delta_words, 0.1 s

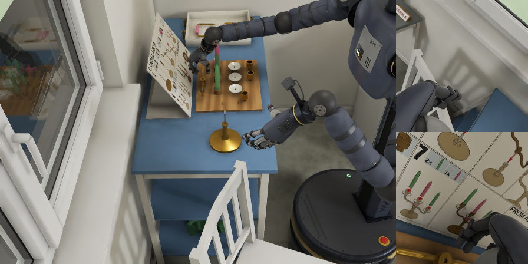R -56 1246 1587, 22 97 8, -92 18 36, 38, tips 15 21 124, 24 74 125, 6 73 126, -10 40 66, -21 39 59. L 122 938 942, -39 55 74, 64 -42 65, 96, tips 15 12 123, 21 -106 124, 4 -106 125, -13 -107 122, -28 -104 102. Base. Camera 1332, -4 72 70, 100 6 0

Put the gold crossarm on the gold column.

R left 1 down 11 near 1 tipaway 1 close 1t500500500i500500500m500500500l500500500 L right 0 B500500500
